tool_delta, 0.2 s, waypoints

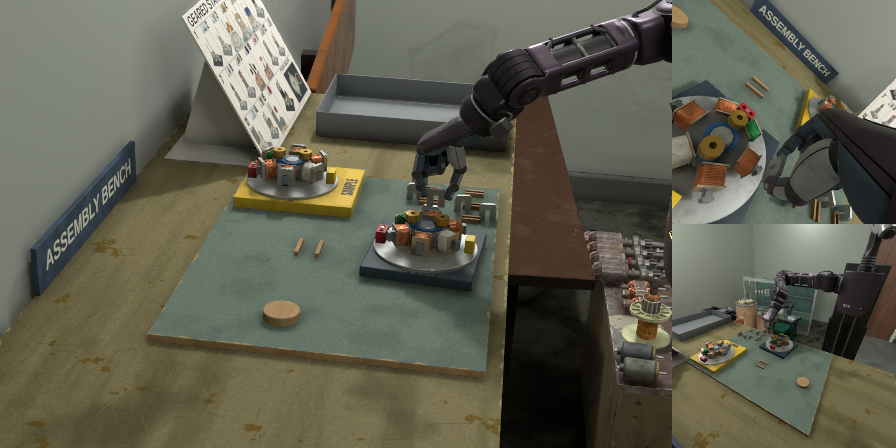R 163 643 1475, 0 100 0, -97 0 25, 11, tips 13 23 104, 14 56 105, 5 37 54, -8 34 48, -18 34 44. Base. Camera 734, 1 43 90, 100 -3 0

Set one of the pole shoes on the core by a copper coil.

R513502502500501501489t502515495i502485495m500500500r500500499l501499500 B500500500
